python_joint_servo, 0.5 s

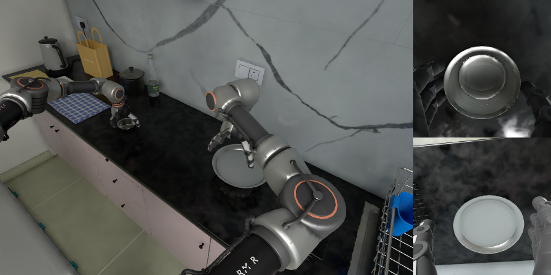R joints 95 21 -86 87 95 -96 -24, 649 -103 272, 0 0 -100, 0 100 0, 126, tips 0 -75 145, 23 74 147, 0 74 147, -23 74 147. L joints 82 49 -109 43 -80 58 -65, 688 558 43, 19 11 -98, 50 -86 0, 101, tips 0 62 145, 23 -58 147, 0 -57 147, -23 -57 147. Torso joints 764. Camera 137 -342 817, 63 42 -65, 60 -80 6
right.servo_j([1.663, 0.364, -1.501, 1.511, 1.652, -1.678, -0.417])
right.gripper.move(0.126)
right.move_thumb(0.000, -0.075, 0.145)
right.move_index(0.023, 0.074, 0.147)
right.move_middle(0.000, 0.074, 0.147)
right.move_ring(-0.023, 0.074, 0.147)
left.servo_j([1.434, 0.860, -1.902, 0.756, -1.405, 1.008, -1.138])
left.gripper.move(0.101)
left.move_thumb(0.000, 0.062, 0.145)
left.move_index(0.023, -0.058, 0.147)
left.move_middle(0.000, -0.057, 0.147)
left.move_ring(-0.023, -0.057, 0.147)
torso.move(0.764)

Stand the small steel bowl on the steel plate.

left.servo_j([1.416, 0.852, -1.897, 0.737, -1.399, 0.993, -1.147])
left.gripper.move(0.075)
left.move_thumb(0.000, 0.058, 0.145)
left.move_index(0.023, -0.049, 0.147)
left.move_middle(0.000, -0.048, 0.147)
left.move_ring(-0.023, -0.045, 0.147)
